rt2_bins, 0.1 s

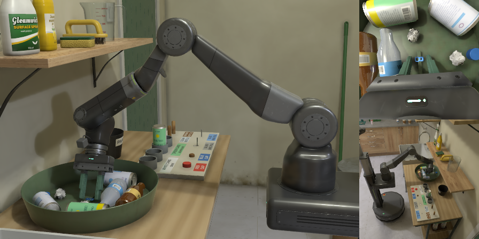R 689 76 24, 0 46 -89, 100 0 0, 38. Base. Camera 189 1131 538, 20 -95 -24, -98 -21 -1

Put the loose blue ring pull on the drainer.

0 128 128 128 128 128 128 208 128 128 128
